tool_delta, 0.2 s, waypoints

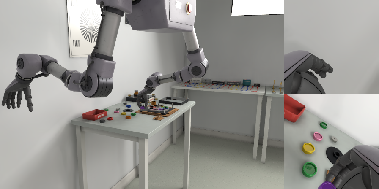R 3 372 1536, 0 100 0, -72 0 70, 31, tips 15 23 124, 22 69 126, 5 68 126, -12 42 58, -27 39 53. L -521 244 996, 0 100 0, 83 0 -56, 96, tips 15 12 123, 26 -105 124, 5 -106 125, -16 -106 122, -40 -102 103. Base. Camera 434, 0 19 98, 100 0 0

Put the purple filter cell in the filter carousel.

R405450500500500501486t501506499i500498499m500497499r500500500l500500500 L500500500500500500500 B500500500
